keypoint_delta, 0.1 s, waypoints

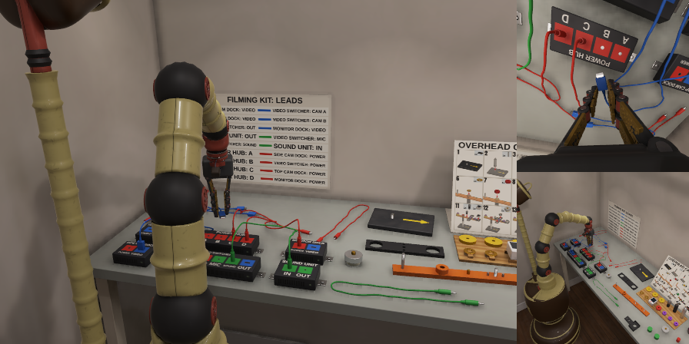R -141 573 1301, -1 100 9, -100 0 -6, 20. Base. Camera 1489, -1 33 94, 100 4 0

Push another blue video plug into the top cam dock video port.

R435456496501493537513493548 B500501500
